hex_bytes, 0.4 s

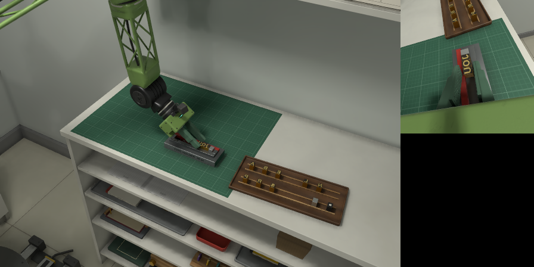R 15 881 964, 70 60 -39, -48 0 -88, 24. Base. Camera 924, 1 65 76, 100 -1 0

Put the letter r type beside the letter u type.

A2C84884C81C8027F0B64800800800
